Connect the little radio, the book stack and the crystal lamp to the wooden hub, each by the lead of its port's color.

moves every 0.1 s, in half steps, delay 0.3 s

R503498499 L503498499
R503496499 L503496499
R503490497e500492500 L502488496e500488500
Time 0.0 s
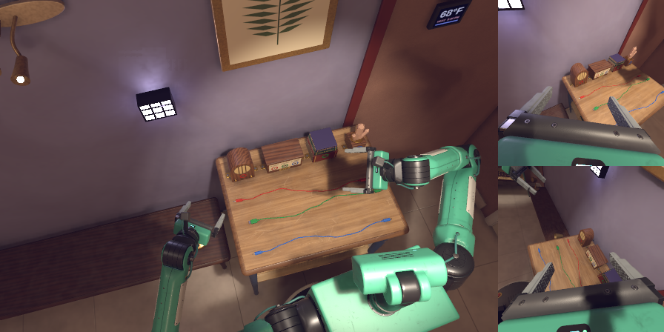C563 R565774384427559534511461592110e671798399 L454797363527552581592509463110e424818241

R503480497e500482500 L502478496e500478500
R503470497e501472498 L503468497e500468500
R503462499e501466498 L503462499e499460502
R503452499e500456500 L503452499e497452501
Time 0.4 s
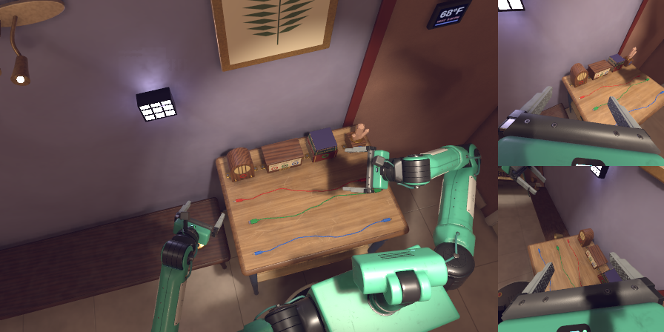C563 R565773384427559534511461592110e671797400 L454796363527552581593509463110e424817241

R503446499e497450503 L503446499e495444502
R502448496e497454503 L503446497e495446502
R502454496e497458501 L502452496e497452501
R503456497e500460500 L502456496e500456500
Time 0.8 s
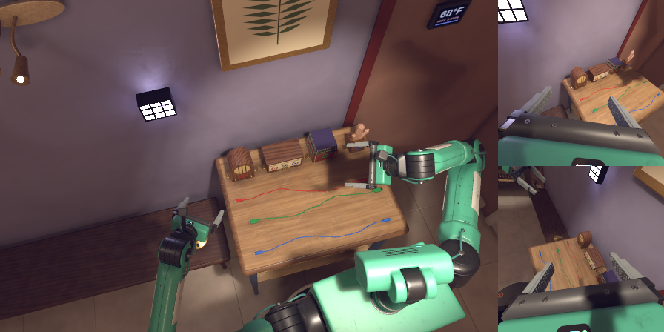C563 R565764384427559534511461592110e671789400 L454787363527552581593509463110e424810241

R503456499e501460498 L503456499e500454500
R503454499e501458498 L503454499e499452502
R503450499e500454500 L503450497e497448501
R503454497e500458500 L503452497e497452501
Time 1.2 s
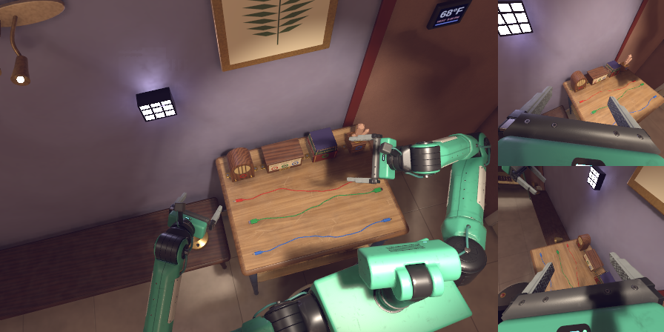C563 R565755384427559534511461592110e671780400 L454778362527553581593509463110e423800241

R503458497e500462500 L503456497e499454502
R503456497e500462500 L503456499e500454500
R503452499e500456500 L503452499e498450499
R503456499e503458499 L503454497e500454500
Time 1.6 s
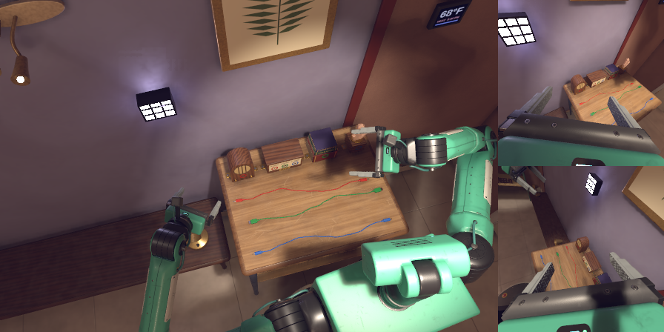C563 R565745384427559534511461592110e671770400 L454768363527553581593509463110e423790241

R503454497e501456498 L503452497e500452500
R503452497e500456500 L503452497e498450499
R503452497e500456500 L501454498e497450501
R503458499e501462498 L501458498e500456500
